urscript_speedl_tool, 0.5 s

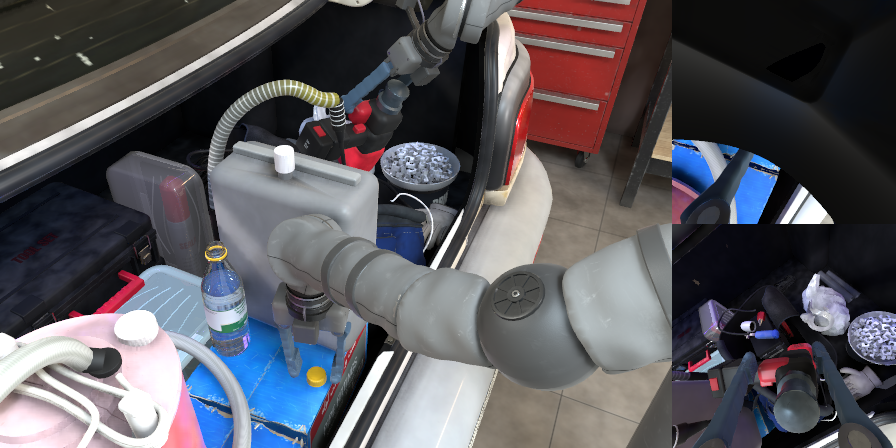R 58 478 979, -55 75 37, 72 20 66, 86. L -34 721 563, 2 100 5, 98 -1 -19, 48. Camera 922, 0 62 79, 100 0 0

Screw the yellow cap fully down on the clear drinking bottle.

speedl(in_tool([0.000, 0.000, 0.000, 0.00, 0.00, 0.00]), a=5) # right
rq_move(111) # right
speedl(in_tool([0.001, -0.001, 0.015, 0.01, 0.00, 0.00]), a=5) # left
rq_move(216) # left
